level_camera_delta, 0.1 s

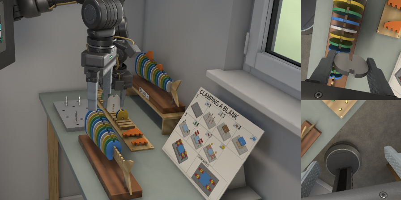R -99 393 996, 0 100 0, -19 0 -98, 110. L -95 593 1445, -6 99 13, 92 0 39, 51. Base. Camera 835, 2 37 93, 100 -7 0

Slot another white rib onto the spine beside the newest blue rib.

R499500500500500500500 L509491440500500500494 B500500500
